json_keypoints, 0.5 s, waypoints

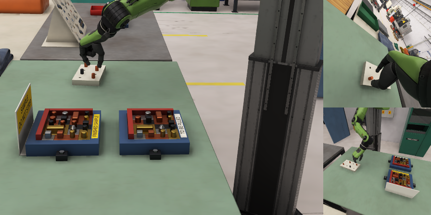R 342 -567 83, -26 -6 -96, 8 -100 4, 16, tips 15 25 124, 15 68 125, 6 43 74, -10 41 66. Base. Camera 1572 297 558, -83 -40 -39, -45 89 4
{"arm": {"points": [374.0, -560.5, 198.6, 341.0, -549.7, 82.4, 343.9, -585.2, 83.7], "thumb": [15.1, 25.3, 124.4], "index": [15.4, 68.5, 125.4], "middle": [6.4, 43.3, 74.4], "ring": [-10.0, 40.5, 65.5]}, "base": [0.0, 0.0, 0.000]}

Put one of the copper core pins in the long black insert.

{"arm": {"points": [359.4, -579.7, 178.1, 328.6, -562.0, 61.8, 326.3, -601.2, 63.1], "thumb": [15.2, 22.6, 124.3], "index": [15.3, 71.0, 125.4], "middle": [6.1, 43.3, 74.7], "ring": [-9.9, 40.5, 65.6]}, "base": [0.2, 0.0, 0.000]}
